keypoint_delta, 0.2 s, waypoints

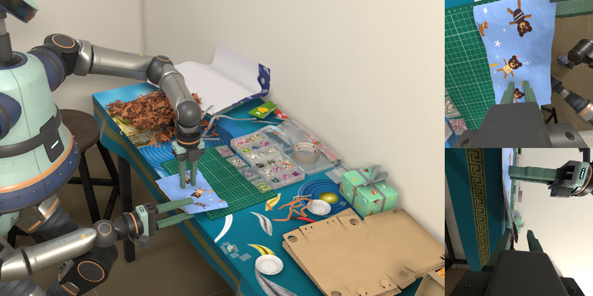R -49 1021 1235, 89 0 46, 0 -100 -1, 36. L -56 1042 1374, 0 100 0, -90 0 -45, 20. Camera 1808, 2 56 83, 100 -4 0

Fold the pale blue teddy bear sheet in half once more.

R514489507500500501500500501 L500502500499500500499500500
